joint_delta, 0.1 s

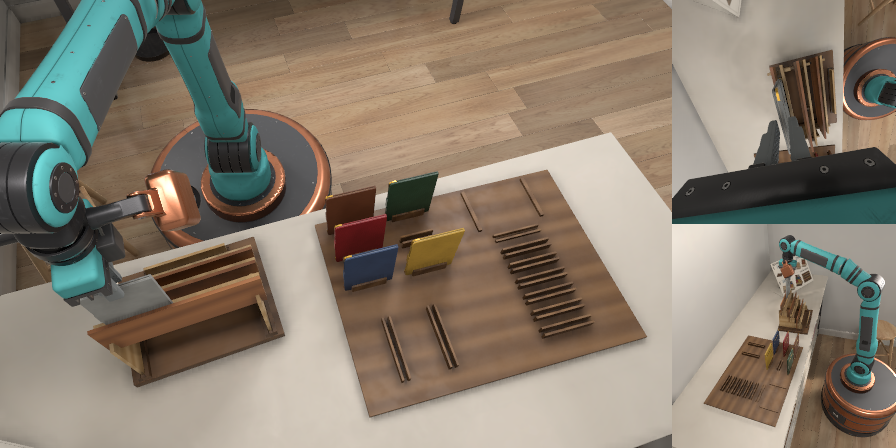R joints 28 5 75 0 99 -110, 622 -298 321, 1 -1 -100, -99 14 -1, 14. Base. Camera 998 -154 930, -45 23 -86, 47 88 -1

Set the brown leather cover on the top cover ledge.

R486498463499539513500 B500500500
